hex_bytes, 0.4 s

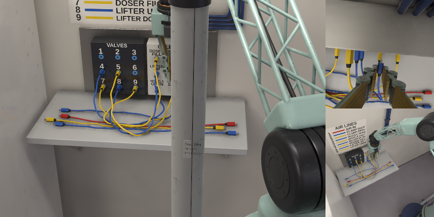R 26 718 1574, 2 100 7, 99 -1 -16, 13. Camera 856, -1 48 88, 100 1 0

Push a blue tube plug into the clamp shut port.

84E7F782E80B7FC786FFF
